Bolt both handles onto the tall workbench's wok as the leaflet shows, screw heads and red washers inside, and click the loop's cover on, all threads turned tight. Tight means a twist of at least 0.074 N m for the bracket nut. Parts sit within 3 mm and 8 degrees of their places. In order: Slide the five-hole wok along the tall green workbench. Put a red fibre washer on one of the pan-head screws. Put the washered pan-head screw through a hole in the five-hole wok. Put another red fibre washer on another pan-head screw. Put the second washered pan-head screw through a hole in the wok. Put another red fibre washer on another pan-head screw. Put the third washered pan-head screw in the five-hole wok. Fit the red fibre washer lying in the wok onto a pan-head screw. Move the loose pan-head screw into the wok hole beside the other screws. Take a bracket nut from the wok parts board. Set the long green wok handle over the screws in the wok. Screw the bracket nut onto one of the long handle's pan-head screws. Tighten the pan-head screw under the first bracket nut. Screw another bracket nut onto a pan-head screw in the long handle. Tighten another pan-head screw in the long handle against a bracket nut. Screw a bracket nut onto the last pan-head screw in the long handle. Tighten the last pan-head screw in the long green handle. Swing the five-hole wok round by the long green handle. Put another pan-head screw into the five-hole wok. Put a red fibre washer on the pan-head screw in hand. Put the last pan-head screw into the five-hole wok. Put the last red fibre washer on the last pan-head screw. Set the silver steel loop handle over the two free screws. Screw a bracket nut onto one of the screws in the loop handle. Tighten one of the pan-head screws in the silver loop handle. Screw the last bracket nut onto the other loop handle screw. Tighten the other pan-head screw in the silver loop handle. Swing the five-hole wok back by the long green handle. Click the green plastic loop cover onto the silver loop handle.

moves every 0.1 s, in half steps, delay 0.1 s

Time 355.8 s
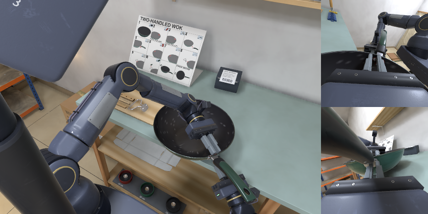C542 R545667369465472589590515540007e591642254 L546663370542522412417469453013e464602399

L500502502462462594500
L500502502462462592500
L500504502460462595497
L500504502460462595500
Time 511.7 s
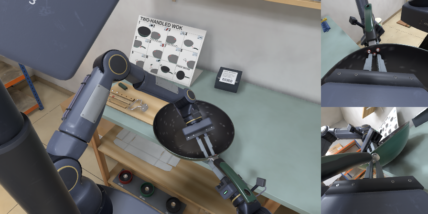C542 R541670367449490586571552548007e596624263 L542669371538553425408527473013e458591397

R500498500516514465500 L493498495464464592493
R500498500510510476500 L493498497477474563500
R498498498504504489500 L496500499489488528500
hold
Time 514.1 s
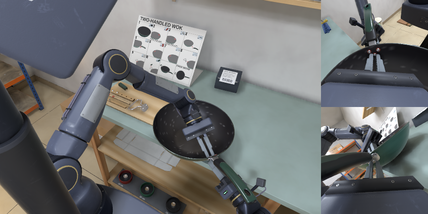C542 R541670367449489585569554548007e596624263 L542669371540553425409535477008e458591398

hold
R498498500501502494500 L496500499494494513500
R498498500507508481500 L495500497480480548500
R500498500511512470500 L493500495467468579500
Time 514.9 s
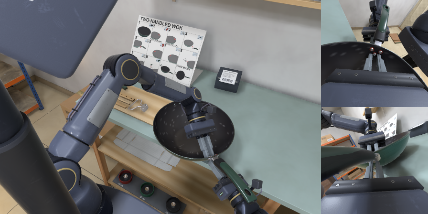C542 R542670367455492589584532545007e595628258 L541669370526554420416472454013e468591392

hold
hold
L498498498500500500500
R498498500499498506500 L498498500506506487500
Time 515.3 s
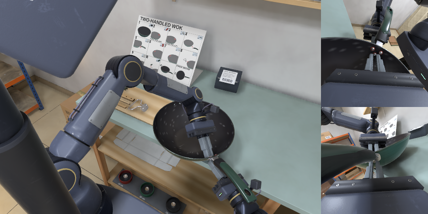C542 R542670367455493589585529545007e595628257 L541669370525553419419465452009e468591392

R496498499495494519500 L500500500520520452500
R496496499489488530500 L502500502531532421500e454498527
R496496499486486535500 L502498502536538406500
R496496501487488531500 L502496502532532419505
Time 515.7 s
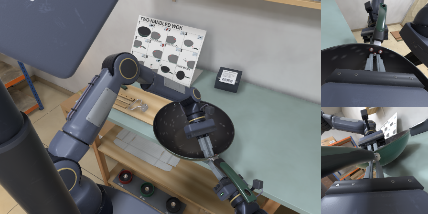C542 R542670367453491588578541547007e595626260 L541669370531555422408495460008e464590394

R496496501495494517500 L500496500518518454500
R498496498499498506500
hold
hold
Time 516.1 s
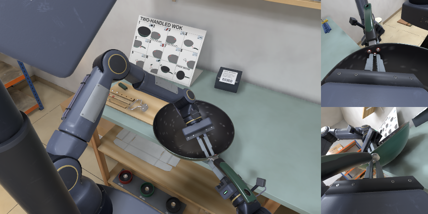C542 R541670367449489585569554548007e596624264 L542669371540553425409535476009e457591398

hold
R498498500503502493500 L496500499494494513500
R498498500507508481500 L494500499482482548500
R500498500513512469500 L493500497469468579500
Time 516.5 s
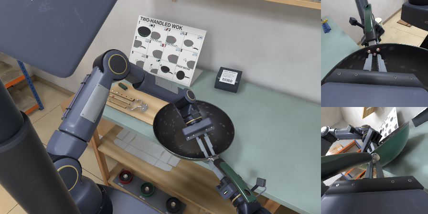C542 R541670367449489585570553548007e596624263 L542669371539553425409532475013e458591398

R500498500514514465500 L493498497464462592500
R500498500513512469500 L491498497467468579493
R498498500507506482500 L493498497482482546500
R498498498503502493500
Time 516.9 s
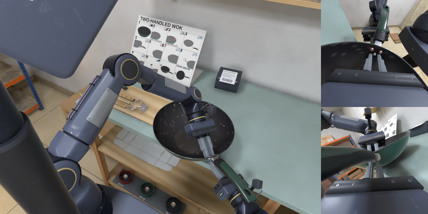C542 R542670367455492589583532545007e595627258 L541669370526554420416472454013e467591393

hold
hold
hold
R498498498499498506500 L498498500505506485500
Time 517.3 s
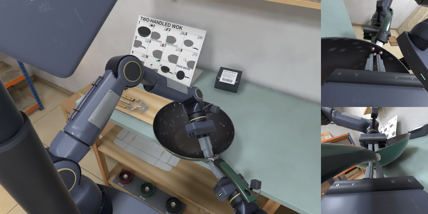C542 R542670367456493589585529545007e595628257 L541669370524553419420464452008e468591392

R496498499493492519500 L500500500520520452497
R496496499489488530500 L502500502531532421500
R496496499486486535500 L502498502538538406500
R496496499489488530500 L502496502532532419505
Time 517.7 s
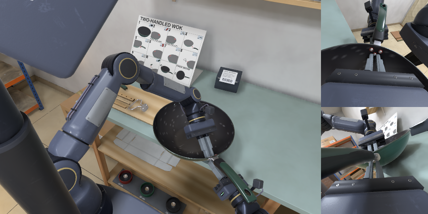C542 R542670367452491587578541547007e596625261 L541669370531555422408495460008e464590394

R496496501493494519500 L500496500520520452500
R498498500
R498498498500500500500 L498498498
R498498498503502493500 L496500499494494513500
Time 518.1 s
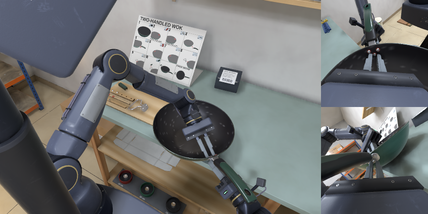C542 R541670367449489585569554548007e596624264 L542669371540553425409535477013e458591398

R498498500507508481500 L494500499480480548500
R498498500511512470500 L493498497467470579500
R500498500514514465500e494526467 L493498495464464592500
R500498500513512469500 L493498497468468581493
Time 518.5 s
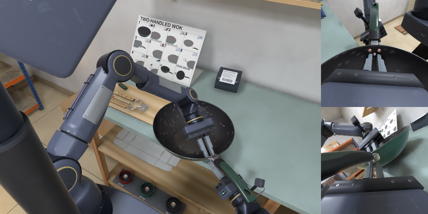C542 R542670367452491587577544547007e596625261 L541669371533555423407504463013e463590395

R498498498509506482500 L493498497482482546500
R498498498503502493500
hold
hold
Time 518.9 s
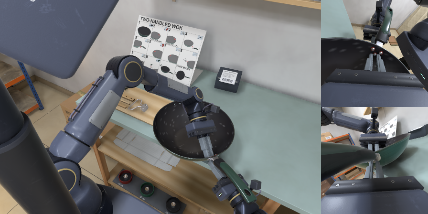C542 R542670367456492589585529544007e595628257 L541669370524553419419464453009e469591392

hold
R498498500499498506500 L498500500506504487500
R496496499493492519500 L500500500520518452500
R496496499489488530500 L502500502531532421500
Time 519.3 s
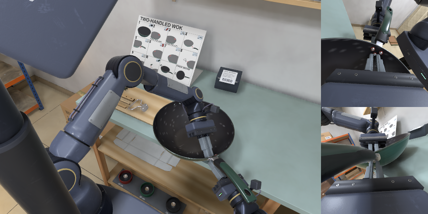C542 R542670367455492589584531545007e595628257 L541669370525553419418468453008e468591392

R496496499488486535500 L502498502536538408500
R496496499489488530500 L502498502532532419505
R496496501493494518500 L500498500520518454500
hold
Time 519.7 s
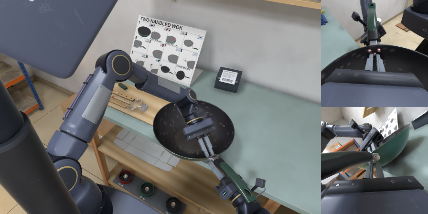C542 R541670367449489586571551548007e596624263 L542669371538554425408528473008e459590397

L498498498502502498500
hold
hold
R498498498503502493500 L496500499494494513500
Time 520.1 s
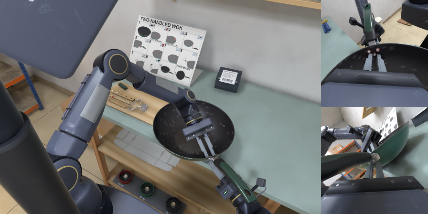C542 R541670367449489585569554548007e596624264 L542669371540554426409535477013e458591397

R498498500509506480500 L494500499480480548500
R498498500513512469500 L491500497467468579500
R500498500514514465500 L493498495462464592500
R500498500511512470500 L491498497468468581493
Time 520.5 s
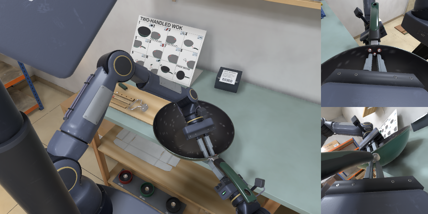C542 R542670367452491587577543547007e596625261 L541669371533555423407504463013e463590394

R498498500507506482500 L494496499482482546500
hold
L498498498
R498498498
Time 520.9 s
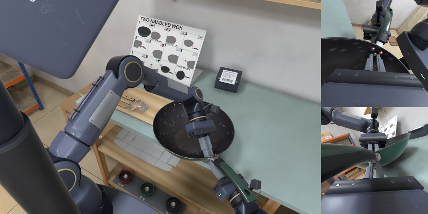C542 R542670367455493589585529545007e595628258 L541669370524553419420464453009e469591392

hold
R496496501499498506500 L499502496506506487500
R496496501493492519500 L502502498520520452500
R496496499489488530500 L504502497533532421500e454498527
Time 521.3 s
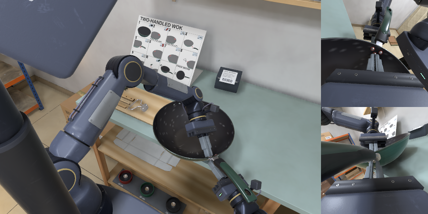C542 R542670367455492589584531545007e595628258 L541669371525553419418467453002e468591392

R494496499486486535500 L504502497538538404500
R494496501489488530500 L502500498532532419500
R496496501493492519500 L502500498520520452500
L501498496507508482500
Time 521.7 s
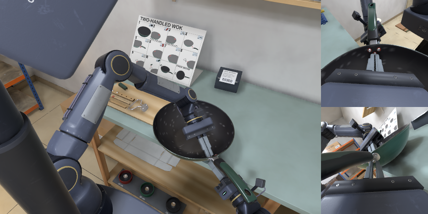C542 R541670367450489586571551548007e596624263 L542669371538554425408527473002e458591397

L499498494
hold
L497498494500500500511
hold
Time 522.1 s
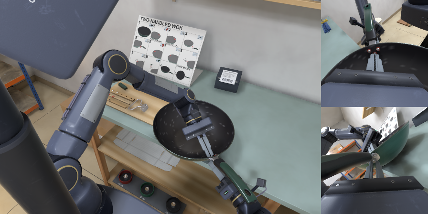C542 R542670366449489585569554548007e596623264 L542669371540553425409535476002e457592398

hold
hold
L498500498496494513500
L494500499482480546500
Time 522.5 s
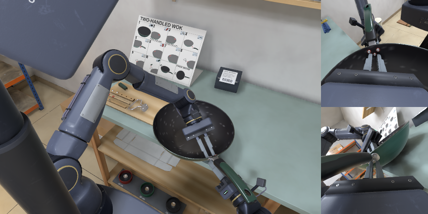C542 R541669367449489585569554548007e596623264 L542669371539553425409534476013e457591398

L492500499469468577496
L491498497462464592500
L493498497468468581500
L495498497482482546500
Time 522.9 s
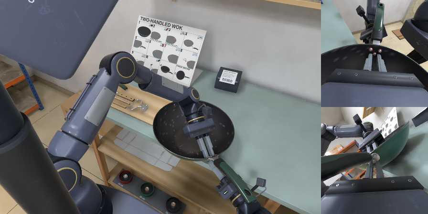C542 R541669367449489585569554548007e596623264 L541669371529554421411486457013e465591394

L496498499495494515500
hold
hold
hold
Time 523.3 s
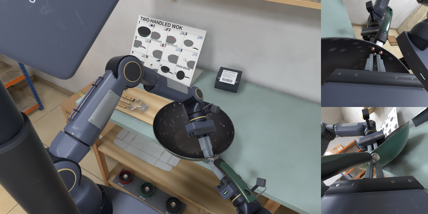C542 R541670367449489585569554548007e596623264 L541669370524553419420464453009e468591392

hold
R500498500511512470500 L500500498
R500500502521522445500 L499500496
R498498500517516456500e491532463 L499500494
R498498500507506482500
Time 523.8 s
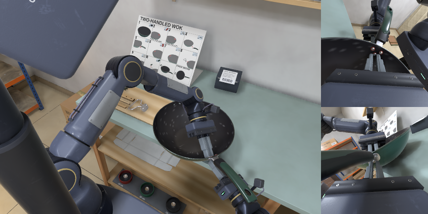C542 R542670367454492588581537546007e595626260 L541669370524553419419465453009e468591392

hold
L498498498500500500497
hold
hold
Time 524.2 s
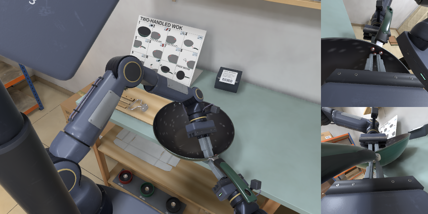C542 R542670367456493589585529545007e595628257 L541669370524553419419465453009e468591392

hold
L500500498503502493500
L500500498514514463500
L502500500528528428500
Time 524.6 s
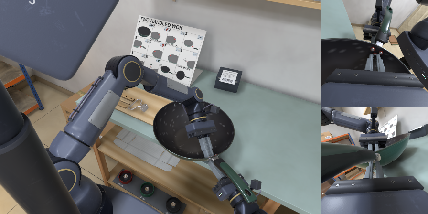C542 R542670367456493589585529545007e595628257 L541669370525554420418468453009e468591392

L504500499536536408500
L504498499537536410500
L500498498524524441500
hold
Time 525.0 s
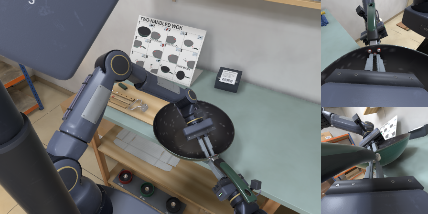C542 R542670367456493589585529545007e595628257 L542669371539554425408531474009e459591397

hold
L497500496500502500500
L497500496500502500505
hold
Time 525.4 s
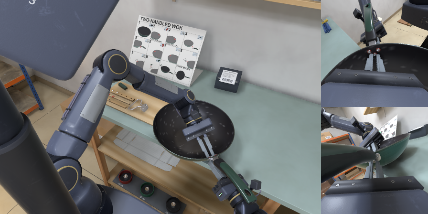C542 R542670367455493589585529545007e595628257 L542669370540553426409535476009e457591398

hold
hold
L498500498497498507500
L494498501484486537500
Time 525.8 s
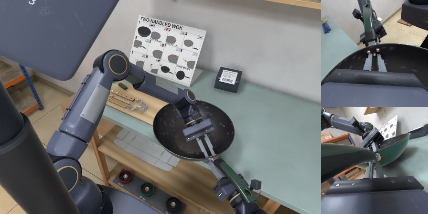C542 R542670367455493589585529545007e595628257 L542669370540553425409535477013e458591398

L490498502470472572496
L490498502464462592500
L492498499467464587500
L493498497480478556500
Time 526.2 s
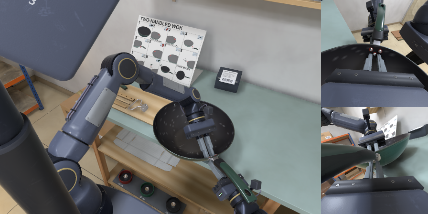C542 R542670367455493589585529545007e595628257 L541669370528554421412482456012e465590394

L498498498492492522500
L498498498
hold
hold
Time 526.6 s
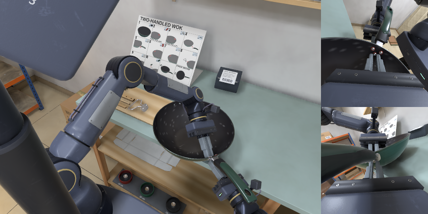C542 R542670367456493589585529545007e595628257 L541669370524553419419464453009e469591392

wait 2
L499500496
hold
L499500496
hold
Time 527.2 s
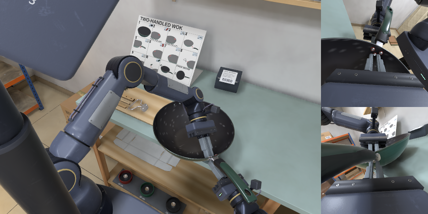C542 R542670367456493589585529545007e595628257 L541669370524554419419465453009e469591392

L497500496500500500497
hold
hold
hold
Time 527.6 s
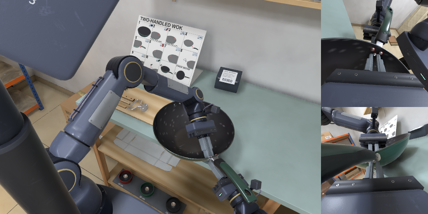C542 R542670367456493589585529545007e595628257 L541669370524553419419465453009e469591392

L498500498503502493500
L500500500514514463500
L502500500528528428500
L504500499537536410500
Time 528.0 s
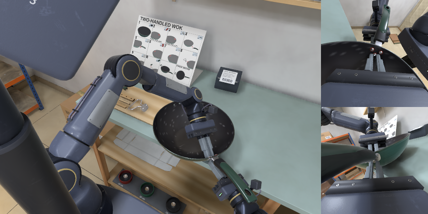C542 R542670367456493589585529545007e595628257 L541669370528554421412482456008e467591392

L504498499535536412500
L502498498524524441500
hold
hold
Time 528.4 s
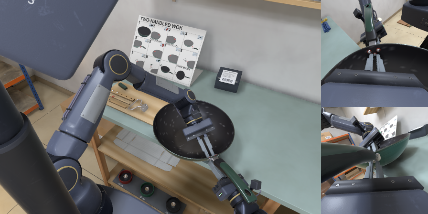C542 R542670367456493589585529545007e595628257 L542669370540553425409535476008e458591397

hold
hold
L498500498500500500505
hold
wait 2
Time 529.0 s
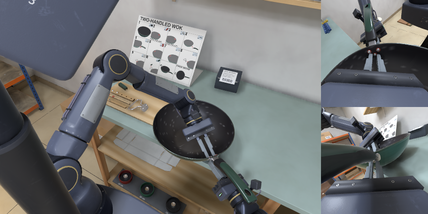C542 R542670367456493589585529545007e595628257 L542669370540553425409536477013e458591397

L496498499492492522500
L492498501478478557500
L490498502466468583496
L492498499462462592500
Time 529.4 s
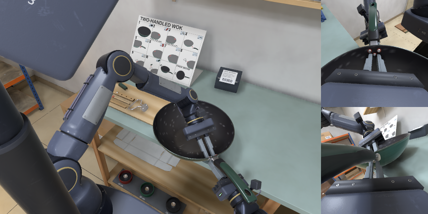C542 R542670367456493589585529545007e595628257 L542669370534555423407509465013e461590395

L493498497471470574500
L495498497485484539500
hold
hold
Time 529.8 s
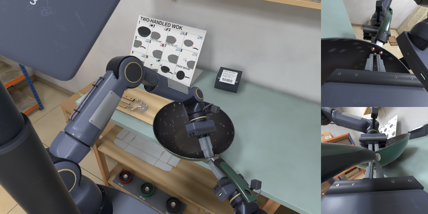C542 R542670367456493589585529545007e595628257 L541669370524553419420464453009e469591391

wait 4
L498498498
L499500496
hold
hold
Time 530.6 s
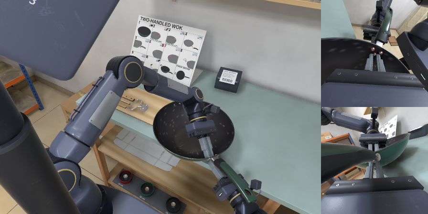C542 R542670367456493589585529544007e595628257 L541669370524553419419465453009e469591391

L498500498500500500497
hold
hold
hold
hold
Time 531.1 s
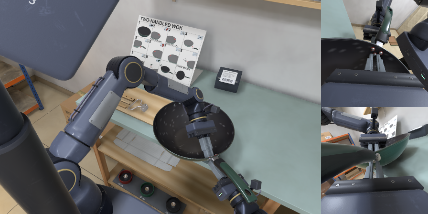C542 R542670367456493589585529544007e595628257 L541669370524553419419464453008e469591391

hold
L498498498503502493500
L500500500516514463500
L502500500530528428500
L504500499537536410500
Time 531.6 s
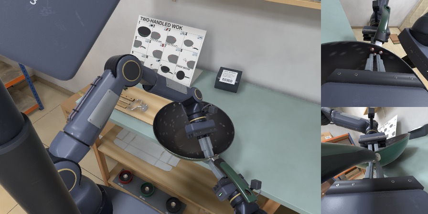C542 R542670367456493589585529544007e595628257 L541669370528554421412481456008e467591392

L504498499535536410500
L502498500524524443500
L498498498510510478500
hold
